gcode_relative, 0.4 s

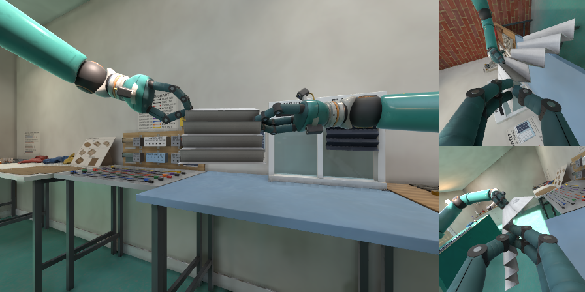R 589 -96 1046, 13 99 -5, 89 -14 -43, 0, tips 0 -1 143, 12 4 145, -12 3 145. L 603 84 1076, 8 -95 -30, 29 31 -90, 0, tips 0 8 144, 12 -5 145, -12 -5 146. Base. Head 0 0. Camera 186 0 983, 100 0 0, 0 -100 0

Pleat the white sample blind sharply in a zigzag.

T1 G91 G1 X3.8 Y0.8 Z-4.6 A-0.5 B0.4 C-0.3 S0.0
T2 G91 G1 X2.8 Y1.0 Z-14.7 A-0.3 B29.0 C0.4 S0.0
